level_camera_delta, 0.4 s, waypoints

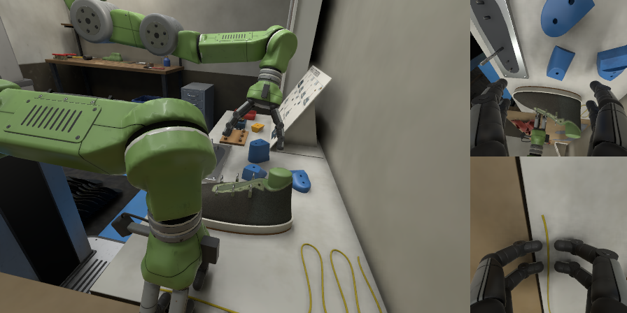R -57 349 192, 0 100 0, 23 0 97, 16, tips 18 -16 130, 18 16 130, -18 16 130, -18 -16 130. L 66 233 540, -19 90 -40, 97 11 -22, 126, tips 18 74 147, 18 -74 147, -18 -74 147, -18 74 147. Base. Camera 349, 3 47 88, 100 -7 0

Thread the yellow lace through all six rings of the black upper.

R500506500500500500499i500500500m500500500r500500500 L500500500 B500500500
